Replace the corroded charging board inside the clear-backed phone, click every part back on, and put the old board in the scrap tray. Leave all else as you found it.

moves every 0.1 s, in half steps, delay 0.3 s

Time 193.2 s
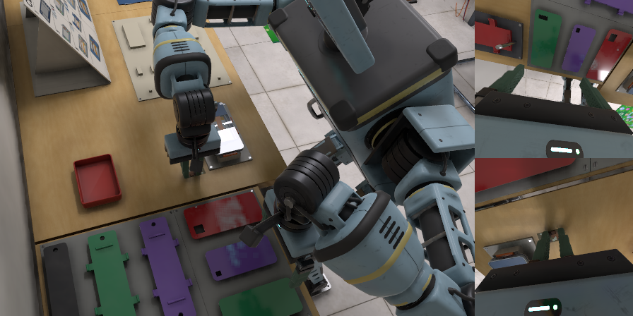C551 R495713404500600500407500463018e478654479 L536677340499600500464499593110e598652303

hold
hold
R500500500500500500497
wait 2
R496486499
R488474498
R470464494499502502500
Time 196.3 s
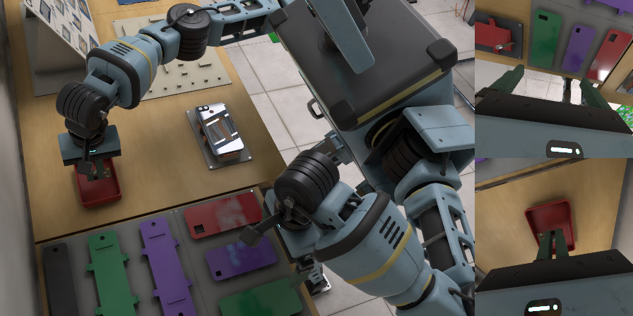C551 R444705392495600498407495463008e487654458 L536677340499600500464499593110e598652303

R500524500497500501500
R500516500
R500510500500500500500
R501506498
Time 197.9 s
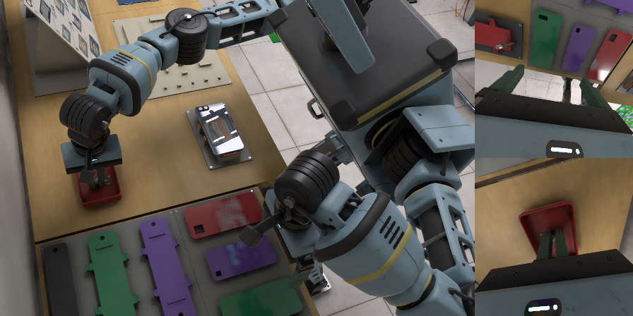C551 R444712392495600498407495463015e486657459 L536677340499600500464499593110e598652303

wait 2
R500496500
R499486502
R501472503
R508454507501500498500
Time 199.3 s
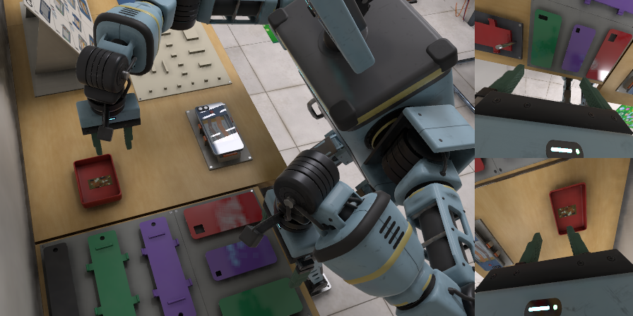C551 R458687404498600498407497463050e480643478 L536677340499600500464499593110e598652303

R533490528
R518496515
hold
hold
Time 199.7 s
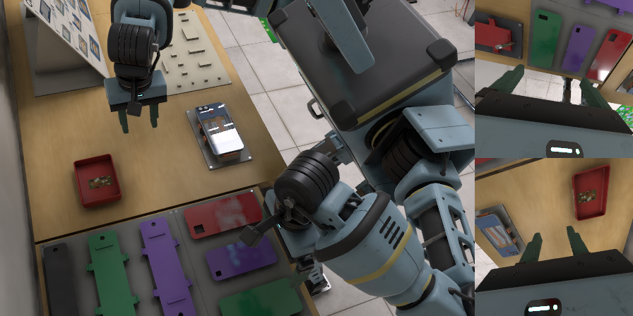C551 R469682413500600500407500463050e478640488 L536677340499600500464499593110e598652303

R500500500
hold
hold
hold
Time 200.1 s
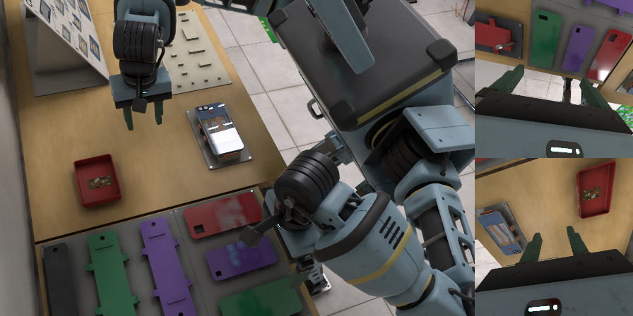C551 R469682413500600500407500463050e478640488 L536677340499600500464499593110e598652303

hold
hold
hold
hold
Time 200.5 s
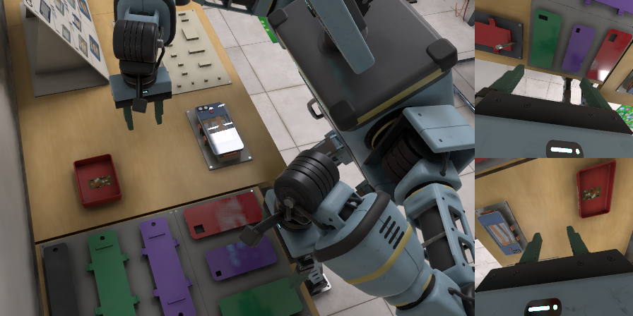C551 R469682413500600500407500463050e478640488 L536677340499600500464499593110e598652303

hold
hold
hold
hold
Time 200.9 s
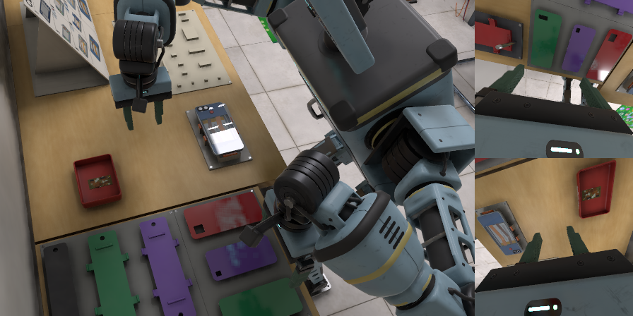C551 R469682413500600500407500463050e478640488 L536677340499600500464499593110e598652303

done
